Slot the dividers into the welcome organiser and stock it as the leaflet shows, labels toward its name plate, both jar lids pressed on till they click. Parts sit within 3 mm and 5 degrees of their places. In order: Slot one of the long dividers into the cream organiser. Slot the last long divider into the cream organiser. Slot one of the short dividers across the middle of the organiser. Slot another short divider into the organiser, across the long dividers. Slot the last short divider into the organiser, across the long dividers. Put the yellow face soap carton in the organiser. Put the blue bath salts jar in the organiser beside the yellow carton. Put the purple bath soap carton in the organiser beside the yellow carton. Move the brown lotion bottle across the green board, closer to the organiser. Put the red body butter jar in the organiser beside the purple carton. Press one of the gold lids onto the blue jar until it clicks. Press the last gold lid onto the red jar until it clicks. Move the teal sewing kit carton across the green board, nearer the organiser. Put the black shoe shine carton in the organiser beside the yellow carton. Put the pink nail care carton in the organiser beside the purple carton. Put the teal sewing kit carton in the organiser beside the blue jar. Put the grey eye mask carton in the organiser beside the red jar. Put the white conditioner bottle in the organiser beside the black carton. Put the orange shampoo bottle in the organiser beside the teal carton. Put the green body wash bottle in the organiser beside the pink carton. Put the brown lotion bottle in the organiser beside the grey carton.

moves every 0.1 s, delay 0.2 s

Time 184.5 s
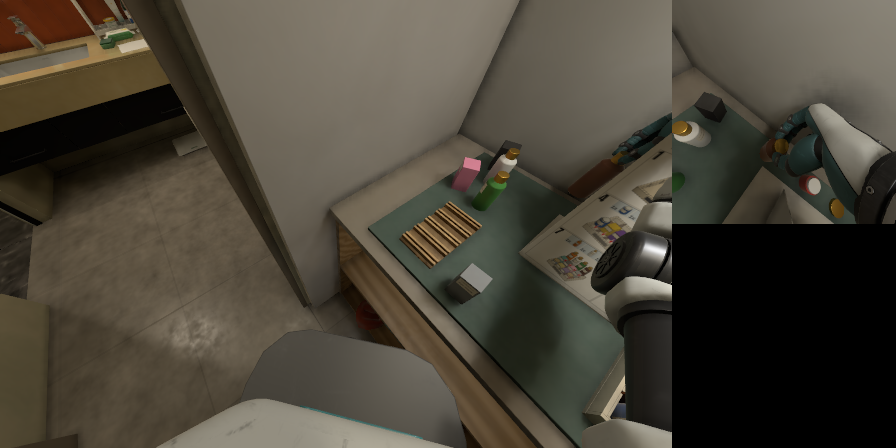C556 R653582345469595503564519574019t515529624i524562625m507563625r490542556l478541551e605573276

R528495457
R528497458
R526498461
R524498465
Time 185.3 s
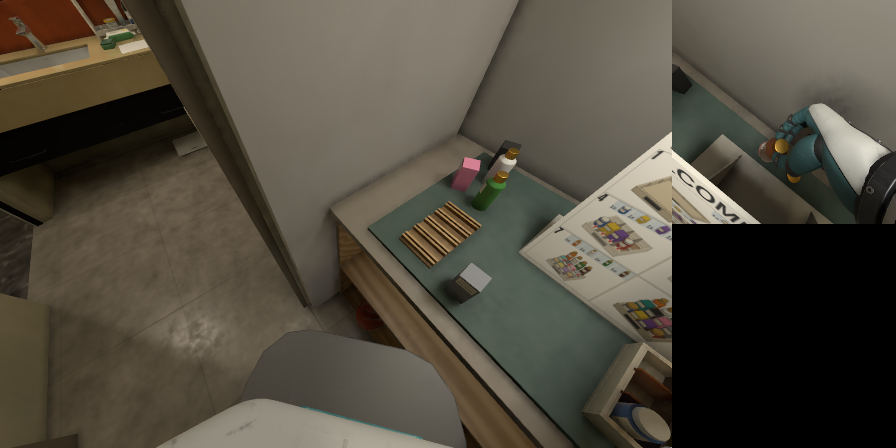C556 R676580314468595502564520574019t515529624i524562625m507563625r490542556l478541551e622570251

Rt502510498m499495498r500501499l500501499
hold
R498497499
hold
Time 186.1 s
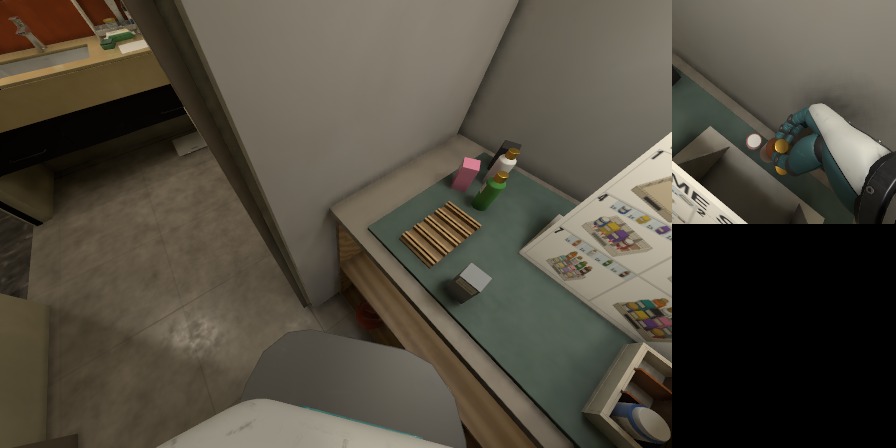C556 R681580308468595502564519574018t516529624i524562625m506563625r490543556l478542550e623569249

R502511503499502499500
R501516503
R500515501
R499514499
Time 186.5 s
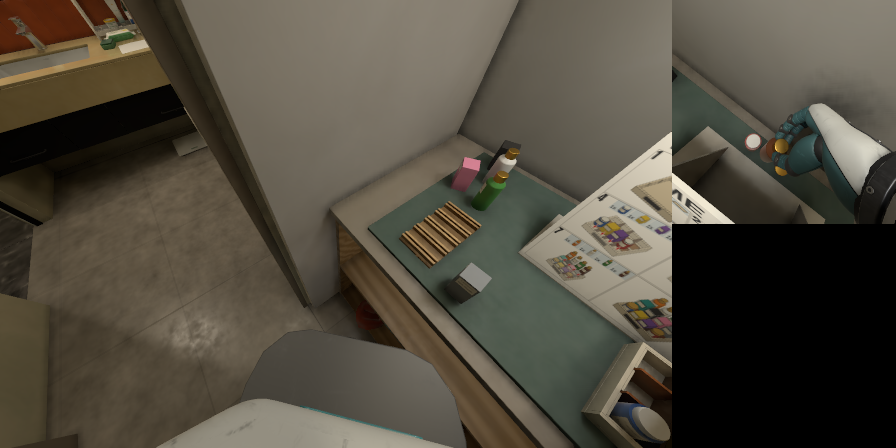C556 R682583309469595502565519573018t516529624i524562625m506563625r490543556l478542550e623570249

R498513498
R498514498t500509498
R497514499
R494509504
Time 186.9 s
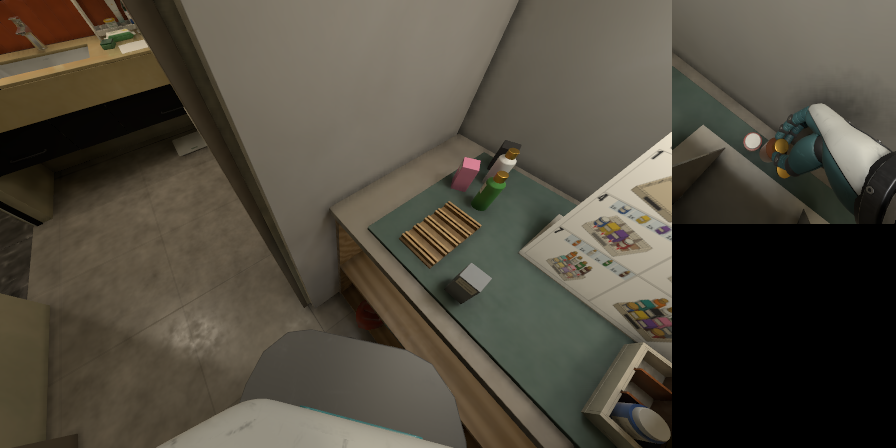C556 R682589310469595502566520573018t516529624i524562625m506563625r490543556l478542550e623573247

R490503509
R487499513
R486498514
R487497513
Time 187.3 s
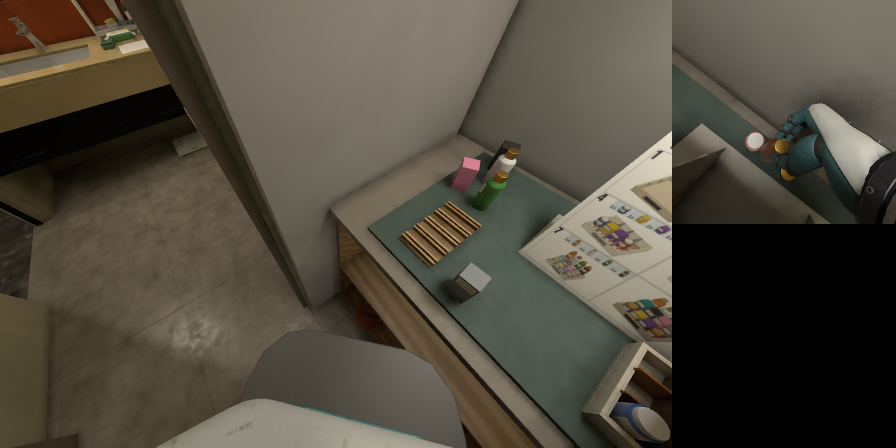C556 R680594311469595502566520573019t515529624i524562625m506563625r490543556l478542550e623576245

R487497513
R488498513
R487498513
R488498512
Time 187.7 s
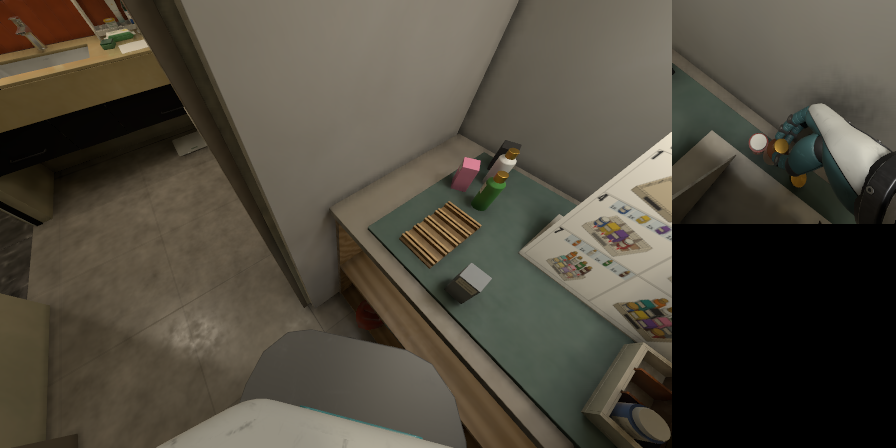C556 R676594317469595502566520573018t515529624i524561625m506563625r490543556l478542550e621578249

R488497512
hold
R496498502
hold
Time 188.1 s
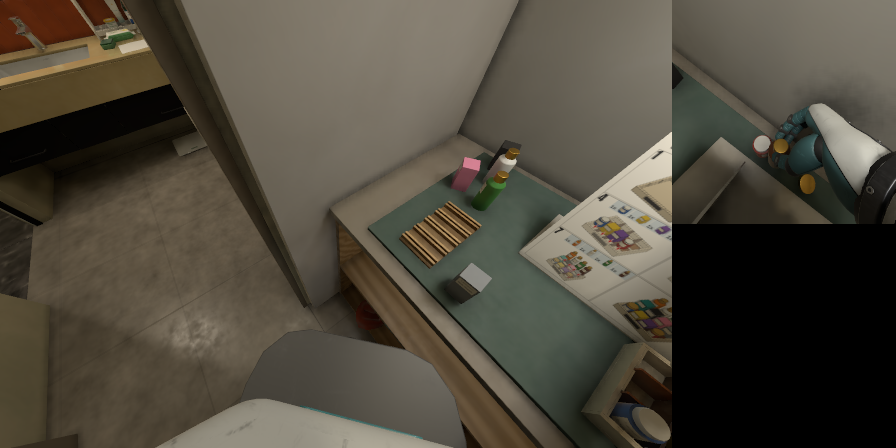C556 R672594322469595502566520573018t515529624i524561625m505563625r490543556l478542550e618579254

hold
hold
R500498497502501502500t500512497m501494498
R501499495503501503500t501518494i498491497m500492496l501500501
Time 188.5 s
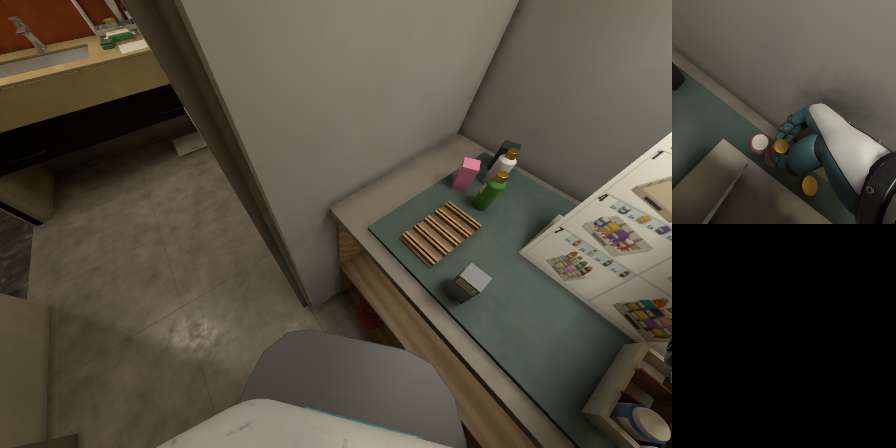C556 R671594323469595502566520573018t515529624i524561625m505563625r490543556l478542550e618579254

R503499494503501503500m500491496
R502499495503501502500
R498498501503501501500
R492498507
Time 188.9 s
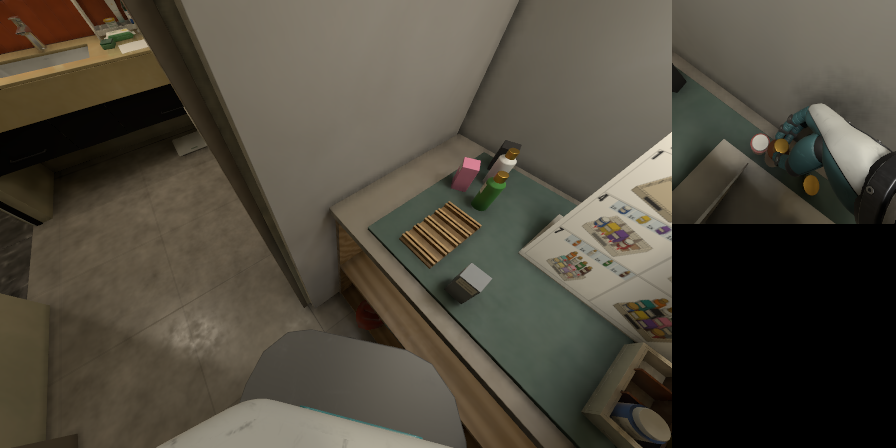C556 R672595322466594505566520573018t515530624i524561625m506563625r490543556l478542551e620579251

R488498512
R487498514
R487498514
R486498513
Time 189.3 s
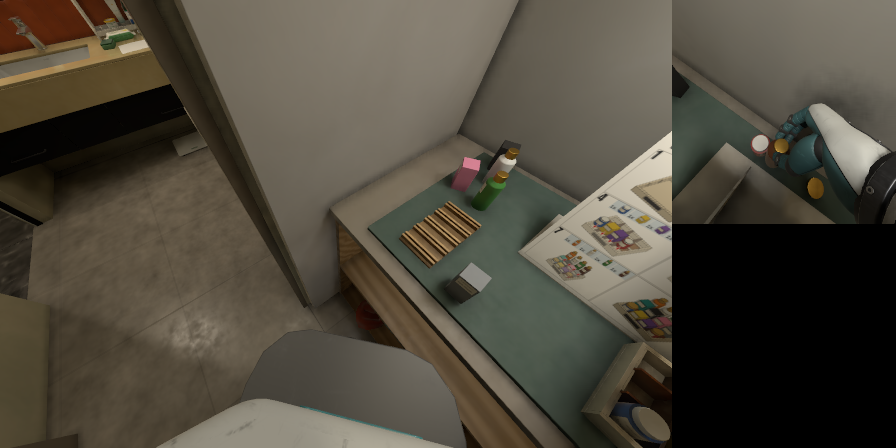C556 R670595325465594508566519573018t515530624i523561625m506563625r490543556l478542551e619580252

R487497513
R487497513
R487497513
R488498512
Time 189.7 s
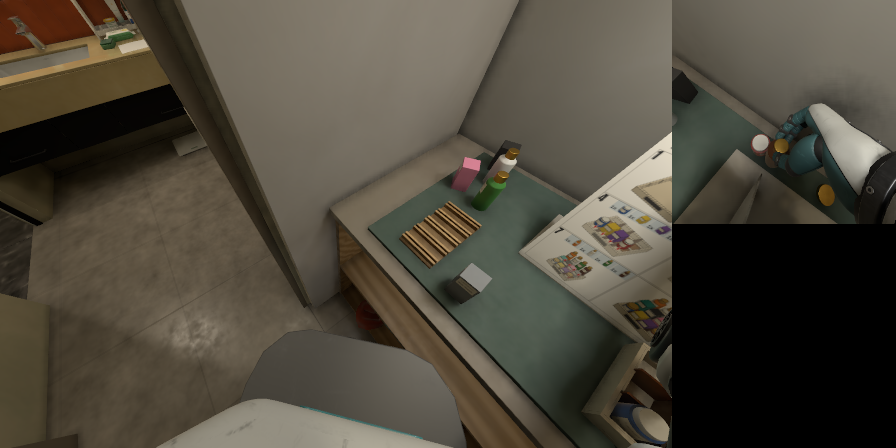C556 R666595330466594507566519573018t515530624i523561625m506563625r490543556l478542551e616581257

R492498508
hold
hold
hold
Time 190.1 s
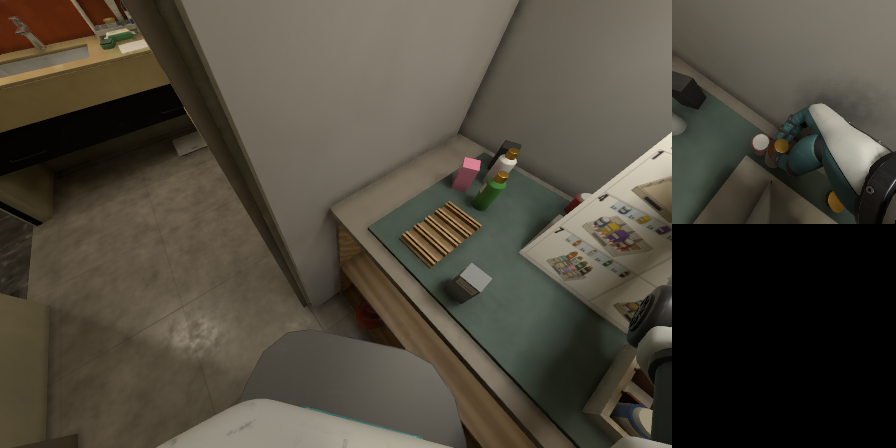C556 R662595335466594507566519573018t515530624i523561625m506563625r490543556l478542551e613582261

hold
R500497500501500499500
R501496501502500499500
R501496501502500498500
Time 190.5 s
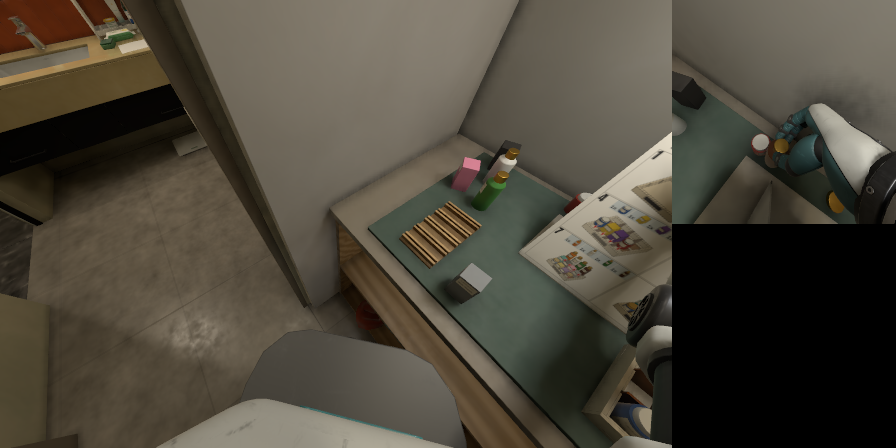C556 R662595335466594507566519573018t515530624i523561625m506563625r490543556l478542551e613582261

R500496502502500498500
R496497505
R491497509
R487497511
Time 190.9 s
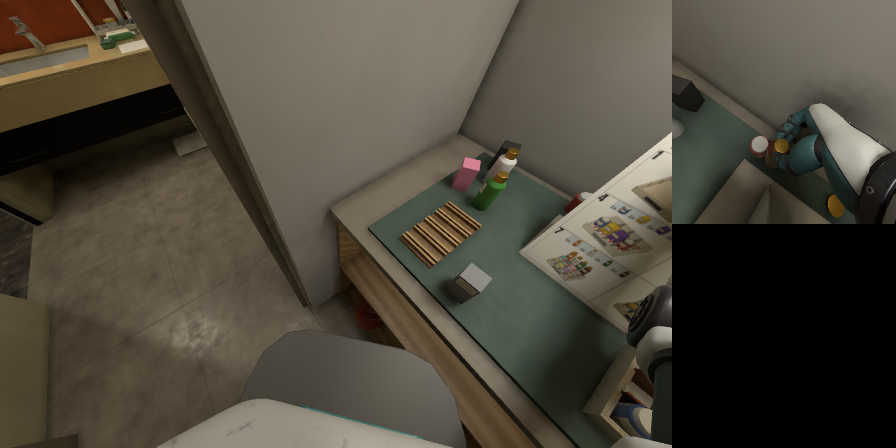C556 R663594336468594510567516573018t515530624i523561625m506563625r490543556l478542551e613582261

R487498511
R487498511
R487498511
R487497511
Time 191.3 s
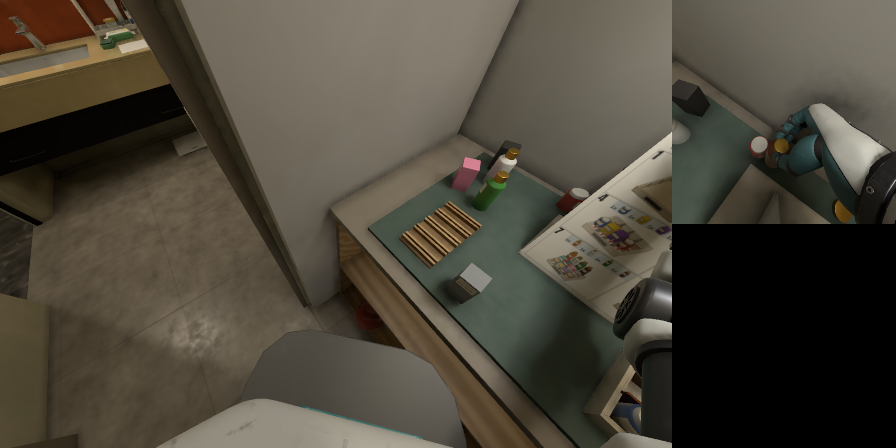C556 R659594340468594510567515573018t515530624i523561625m506563625r490543556l478542551e611582264

R487497511
R488497511
R488498511
R488498511
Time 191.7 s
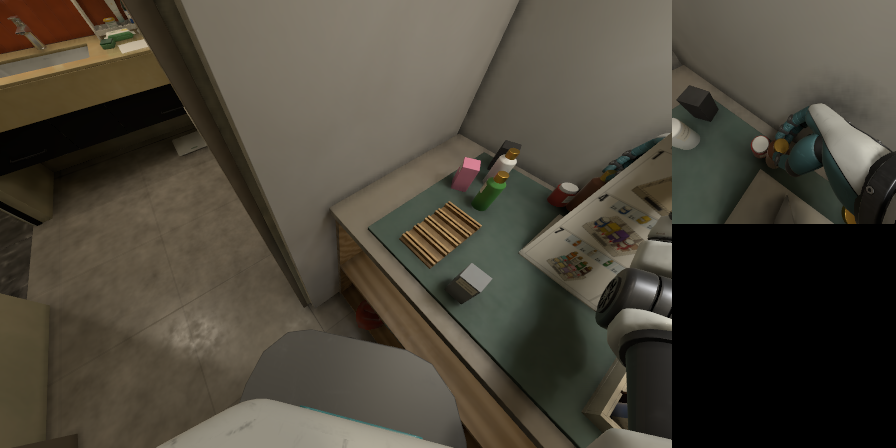C556 R655594345468594510567515573018t515530624i523561625m506563625r490543556l478542551e608583268

R488497509
R492497505
hold
hold
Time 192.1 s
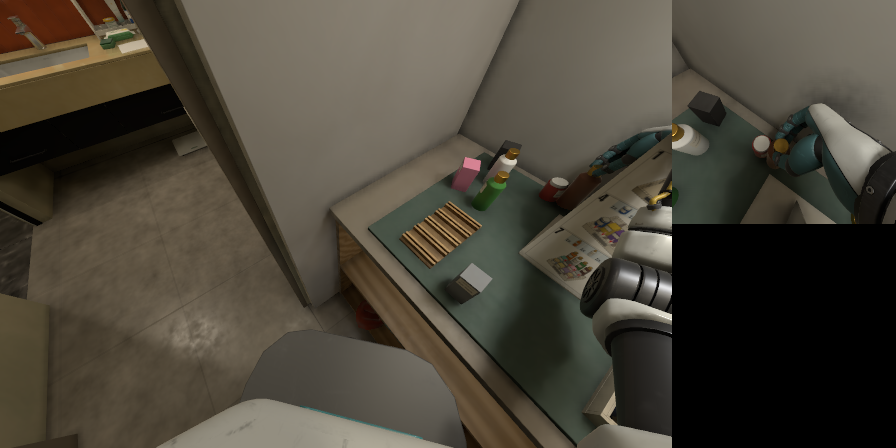C556 R651594350468594510567515573018t515530624i523561625m506563625r490543556l478542551e604583272

R499498499
hold
hold
hold
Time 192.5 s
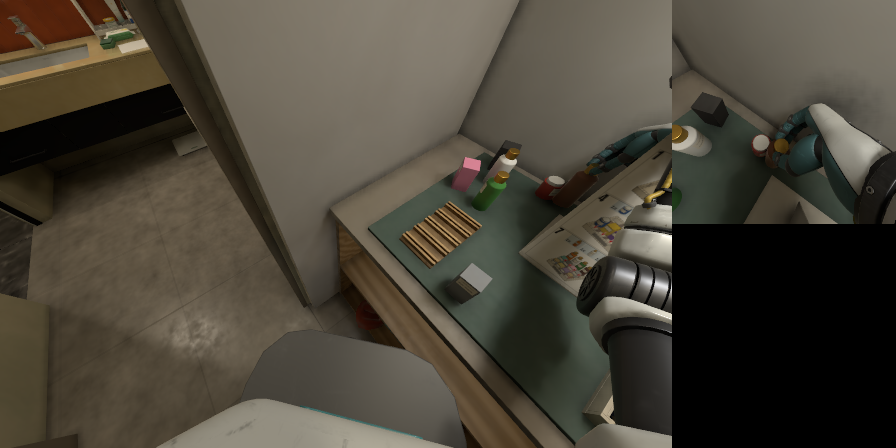C556 R650594350468594510567515573018t515530624i523561625m506563625r490543556l478542551e604583272

R504493492500497500500
R510489484499494501500
R515487479499493501500
R515489477499494501500
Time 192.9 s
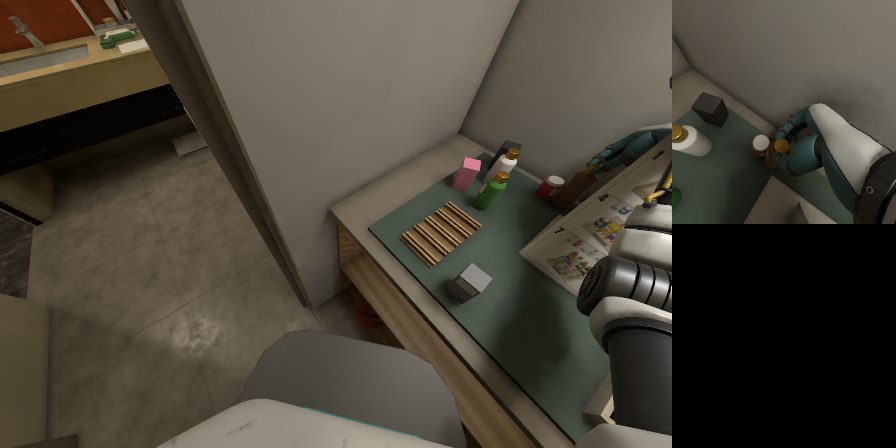C556 R651594349468594509566515574017t515530624i523561625m506563625r490543556l478542551e605583272

R516491476500496500500
R518493472500497500500
R522495467
R526496461
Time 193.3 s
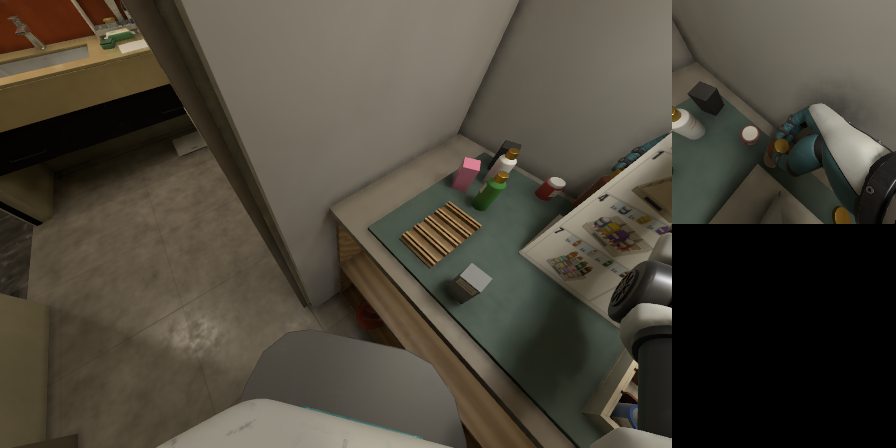C556 R657590341466594506559517579017t515530624i523561625m506563625r490543556l478542551e610579267

R527497458
R528497457
R528497457
R528498457
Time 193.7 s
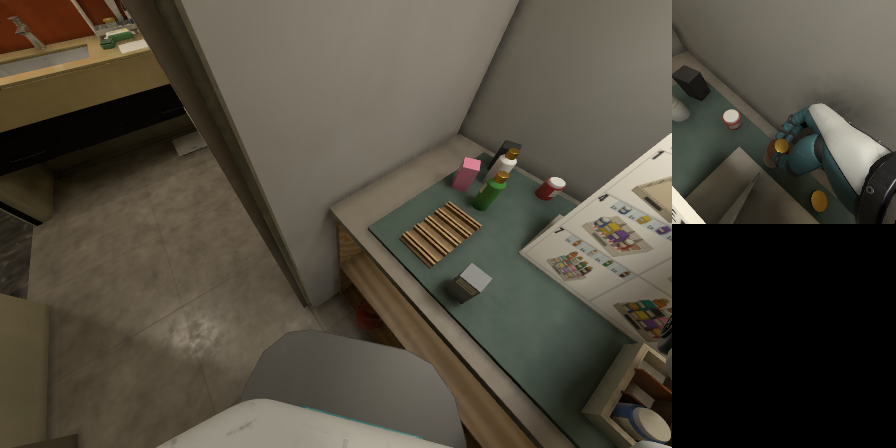C556 R667590327466594505558517580017t515530624i523561625m506563625r490543556l478542551e618577256

R528497458
R528497458
R525498461
R522499465t503517495m500490495
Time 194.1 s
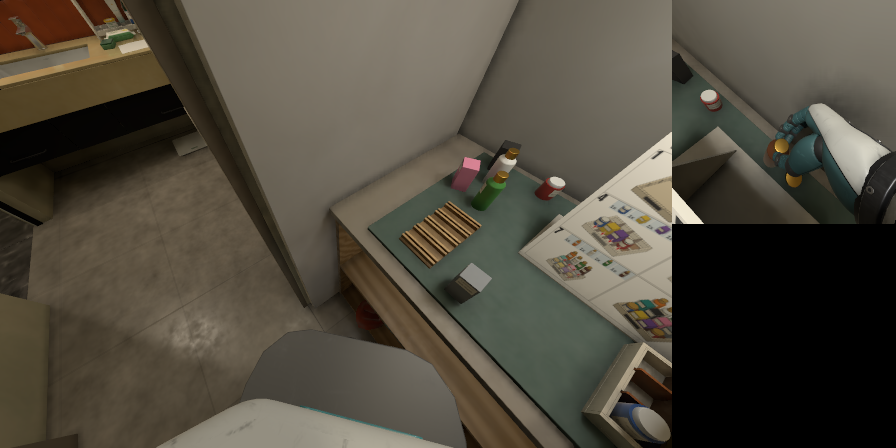C556 R680590311466594505558517580017t515530624i523561625m506563625r490543556l478542551e624573243

R520499468
R519499471
R517499474
R513500479
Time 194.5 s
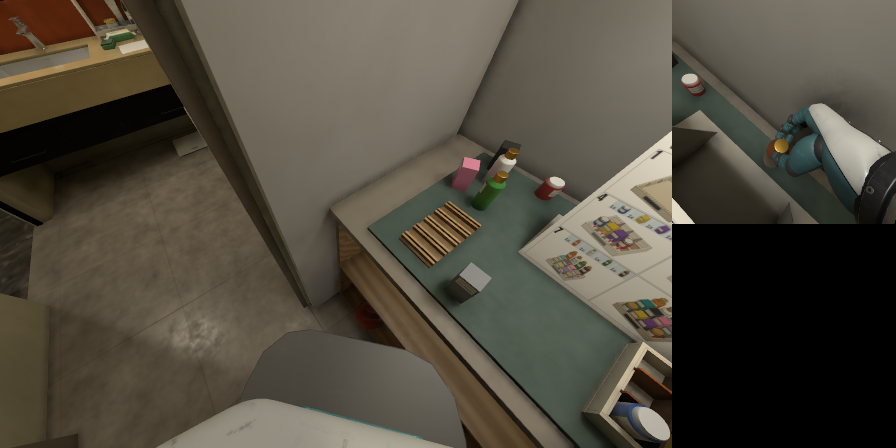C556 R690590297466594505558517580018t515530624i523561625m506563625r490543556l478542551e627568238

R506500488
hold
hold
R496497498
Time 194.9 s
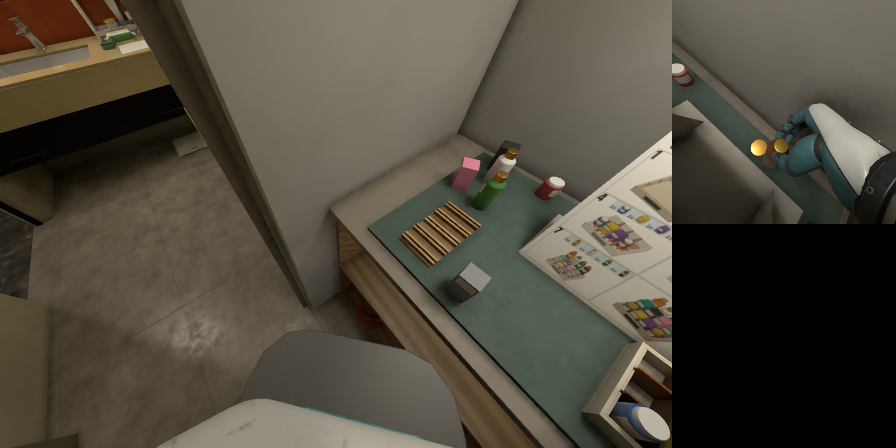C556 R696591289465594505558517580018t516530624i523561625m506563624r490543556l478542551e627562241

hold
Rt500517495
R497501497
R500505494502501501500
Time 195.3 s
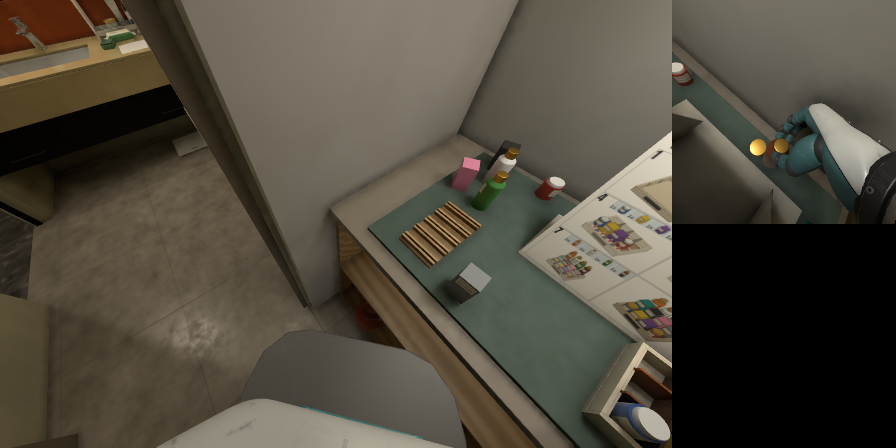C556 R697590289466594505558517580018t516530624i523561625m506563624r490543556l478542551e627562242

R501509493503501501500
R499510495
R494509501
R490504507
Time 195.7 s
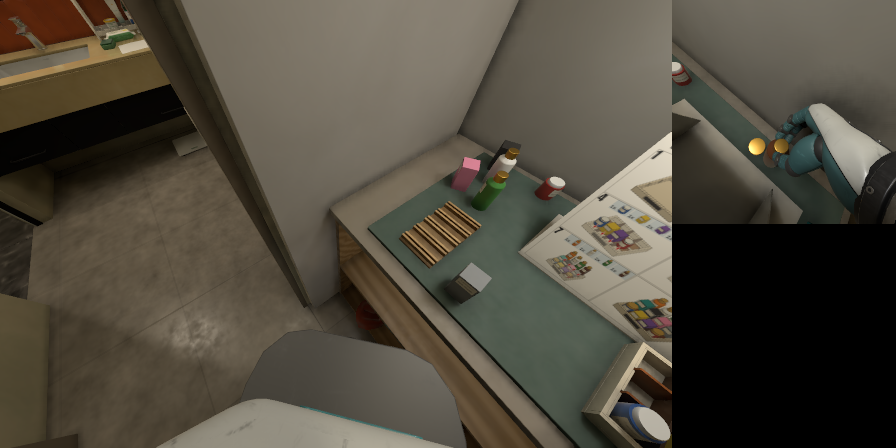C556 R698593288465593507558516580018t515530624i523561625m506563624r490543556l478542551e627562241

R487500510
R486498511
R486498512
R487498512
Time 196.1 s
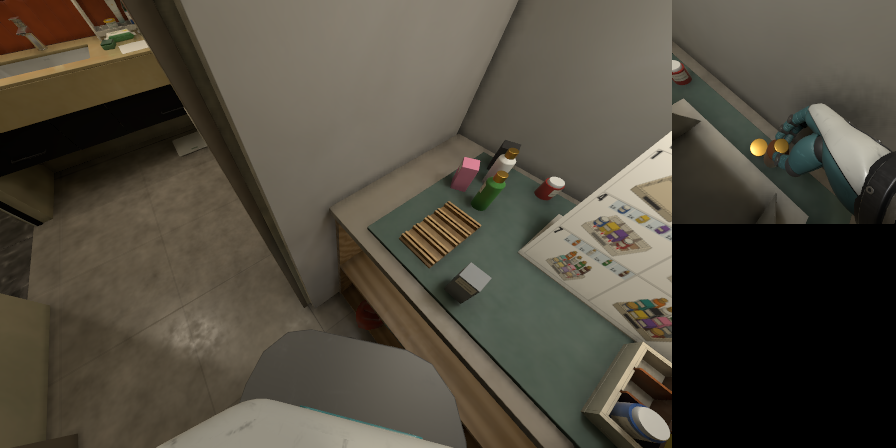C556 R696596291465593508558515580018t515529624i523561625m506563624r490543556l478542551e627566237

R487498512
R487498512
R488498512
R488498512501500500500
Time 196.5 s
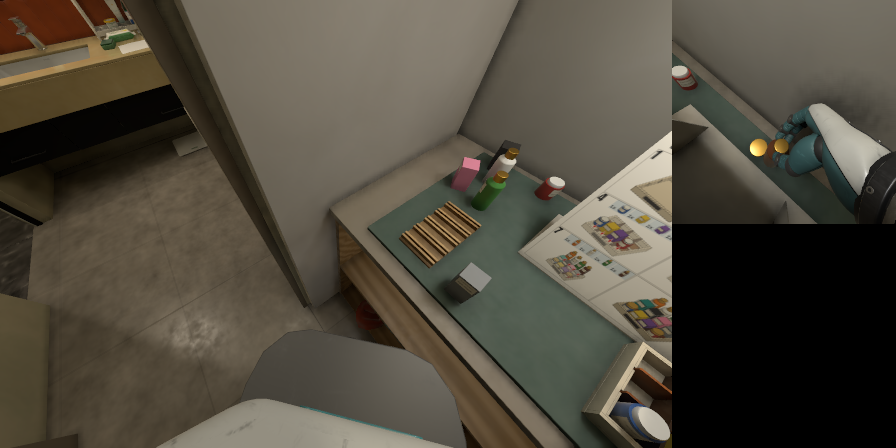C556 R692596296465593508558515580018t515529624i523561625m506563624r490543556l478542551e627569235

R490498508
R494497503
R497497499
hold
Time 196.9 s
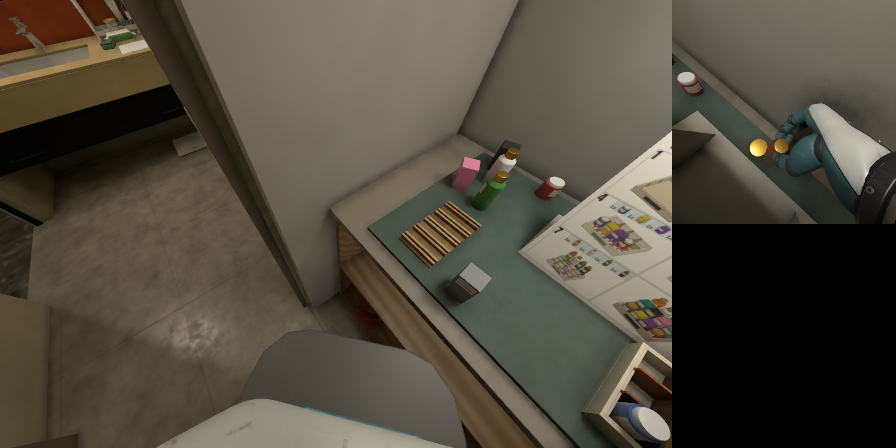C556 R688596301465593508558515580018t515529624i523561625m506563624r490543556l478542551e627571235

hold
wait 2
R497497498
hold
hold
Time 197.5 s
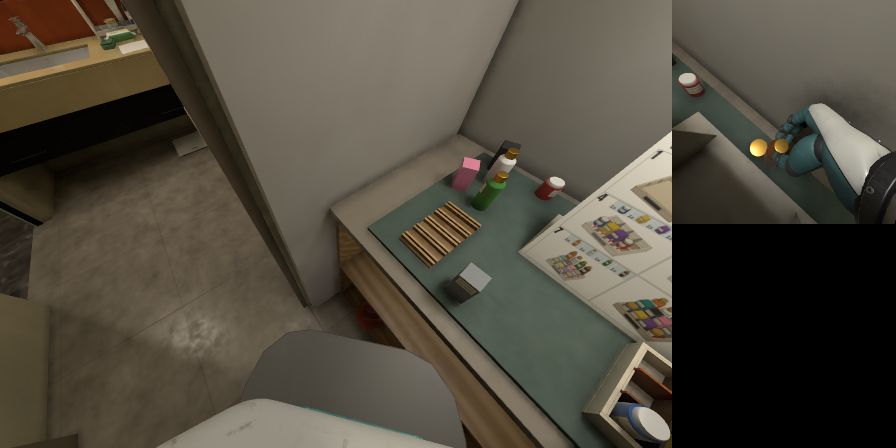C556 R688596301465593508558515580018t515529624i523561625m506563624r490543556l478542551e627571235

hold
R495498500498499498500
R493498502496499496500
R492498503495499495500
R492497503495499495500
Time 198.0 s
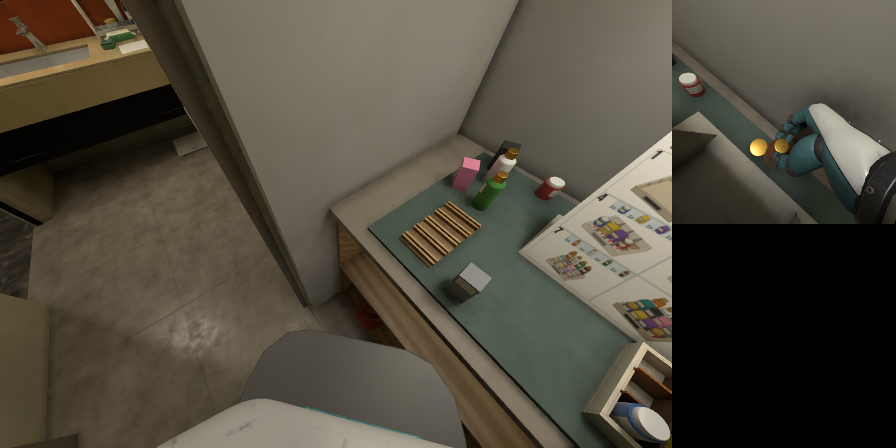C556 R687596301466594507558515580018t515529624i523561625m506563624r490543556l478542551e627571234

R491497504496499496500
R491498506
R490498509499500499500
R488498512
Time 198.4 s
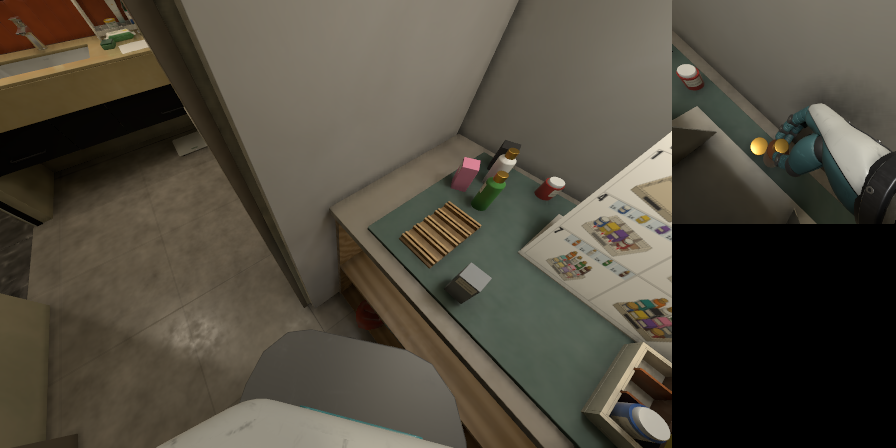C556 R685596303472596501558517580018t515529624i523561625m506563624r490543556l478542551e626573236

R487498514
R487498513
R488497513
R488497513
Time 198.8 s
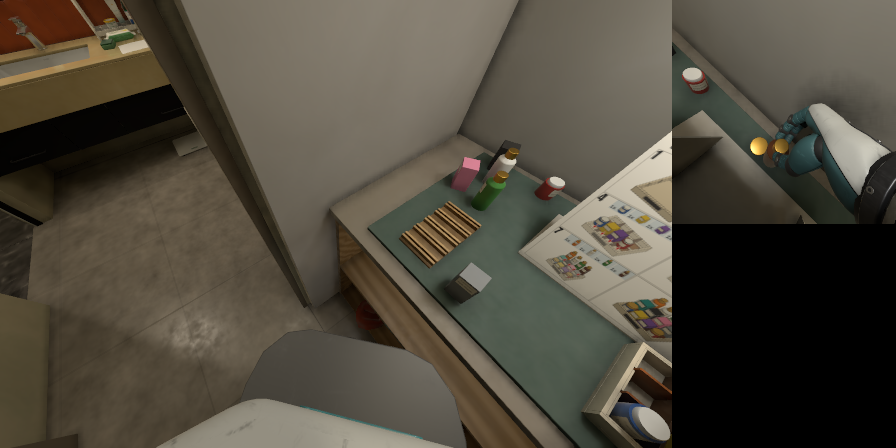C556 R681596307472596500558517579018t515529624i523561625m506563624r490543556l478542551e625576239

R488497513
R488498513
R488498513t502517495
R488498513
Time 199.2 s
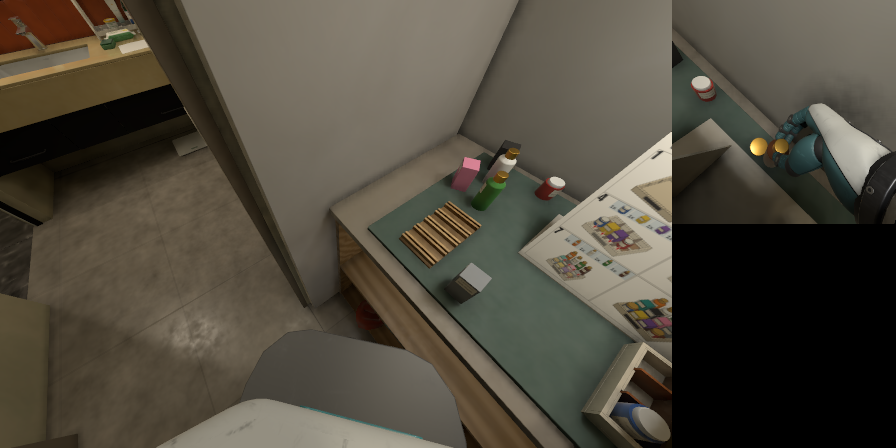C556 R677596313472596500558517579018t515529624i523561625m506563624r490543556l478542551e623578243

R488498513
R489497511
R492497507
hold
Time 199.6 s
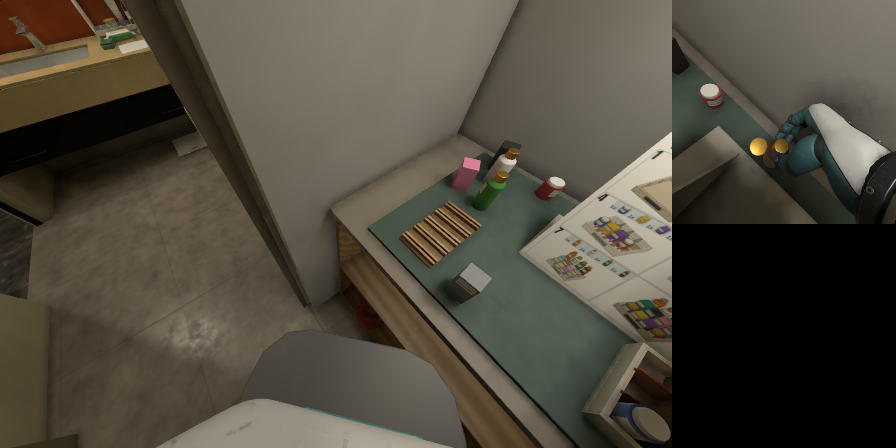C556 R673596319472596500558517579018t515529624i523561625m506563624r490543556l478542551e621579248

hold
hold
hold
hold
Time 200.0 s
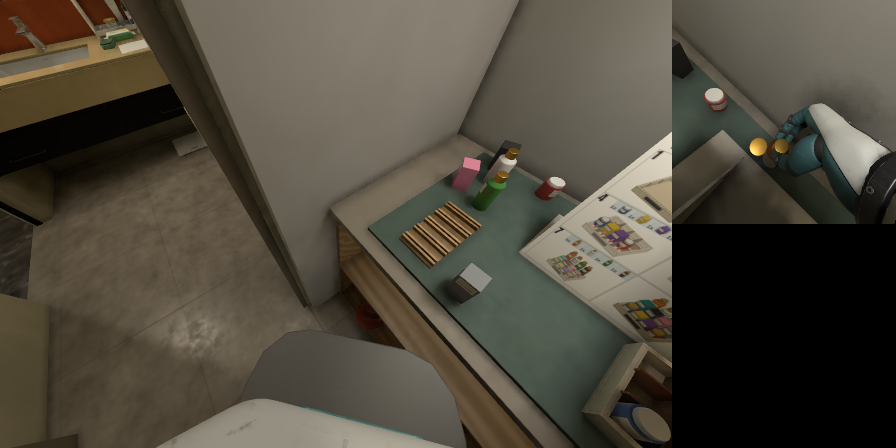C556 R672596321472596500558517580018t515529624i523561625m506563624r490543556l478542551e620580250

hold
R499498499
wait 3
R494498504
R490498509
R488498513
R488497513
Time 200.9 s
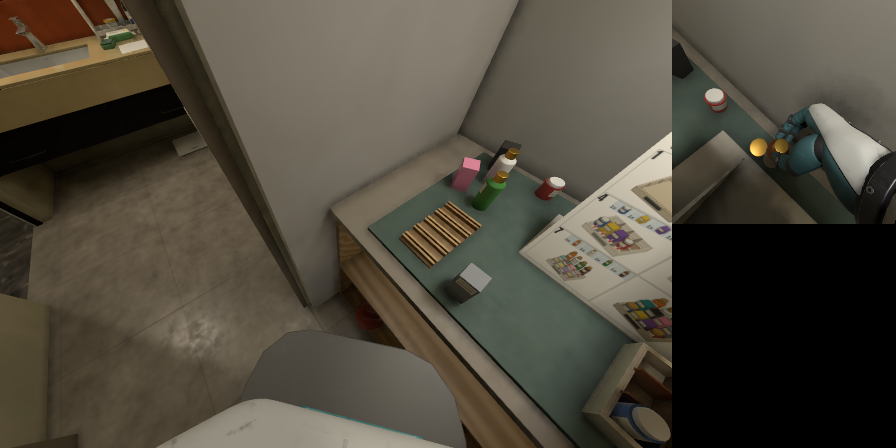C556 R671596322472596500558517580018t515529624i523561625m506563624r490543556l478542551e619580250

R488497514
R488497513
R488498513
R488498513
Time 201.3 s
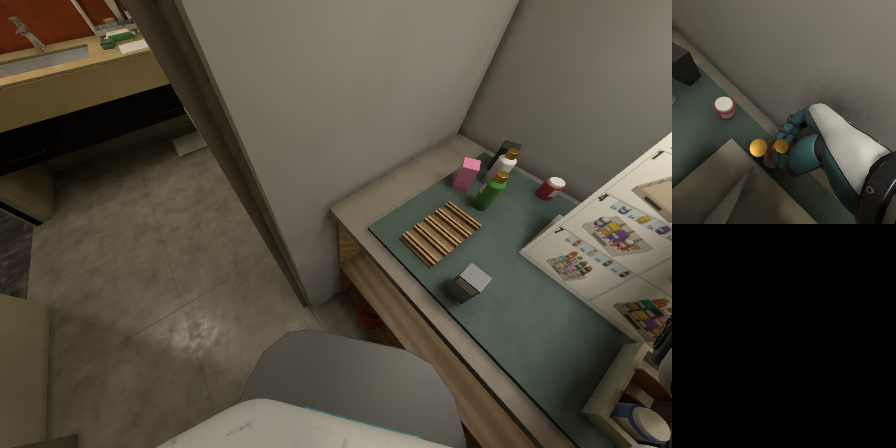C556 R667596327472596500558517580018t515529624i523561625m506563624r490543556l478542551e617581255

R488498513
R488497513
R488497513
R488498513
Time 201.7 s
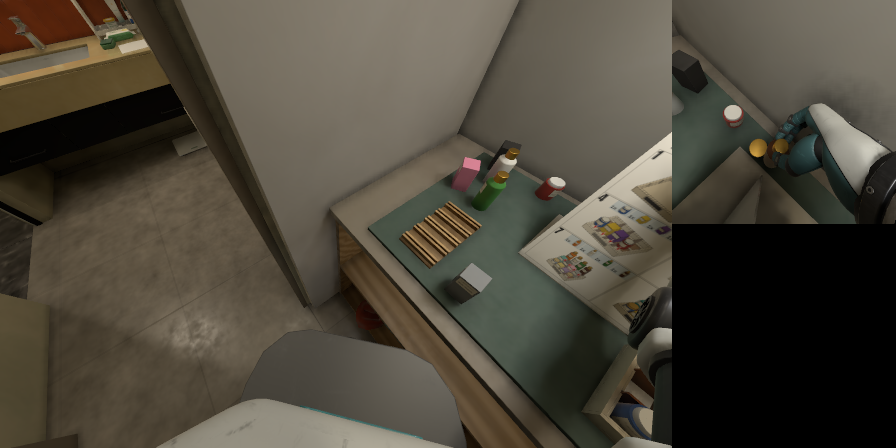C556 R662596333472596500558517580018t515529624i523561625m506563624r490543556l478542551e613582260

R489498513
R489497512
R493497507
R496498502
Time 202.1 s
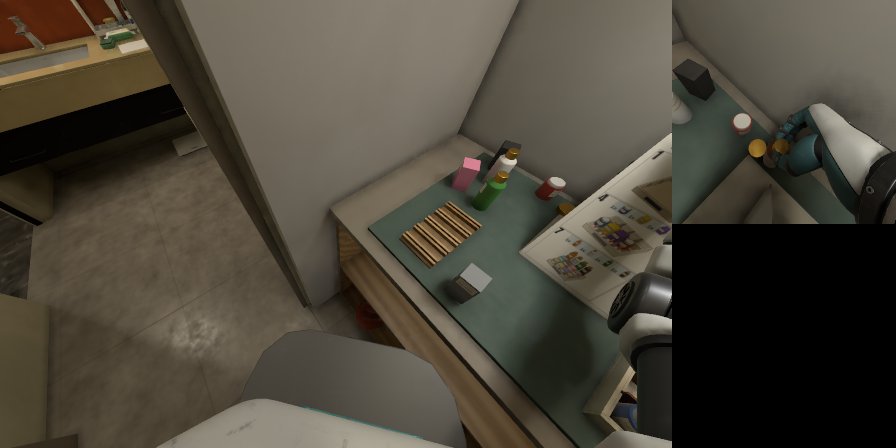C556 R659596339472596500558517580018t515529624i523561625m506563624r490543556l478542551e610582266

R499498499500500499500
hold
hold
R498490499
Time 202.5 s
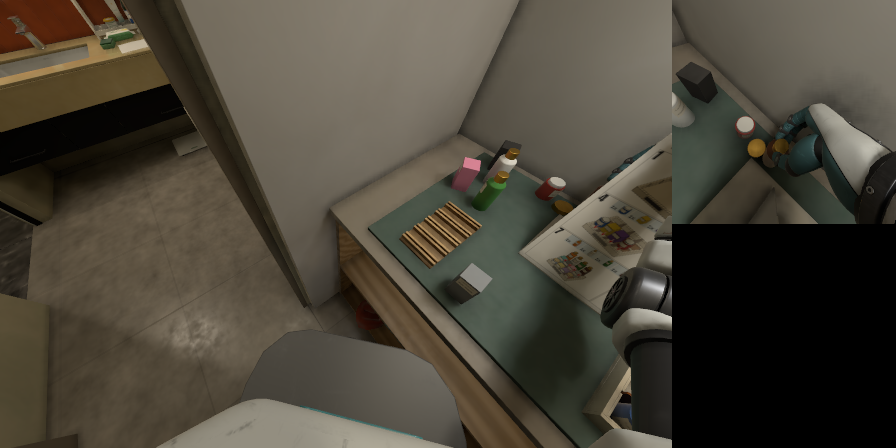C556 R657596340473596500558517580018t515529624i523561625m506563624r490543556l478542551e609582267

R498483499
R498472499
R497465500
R491457505
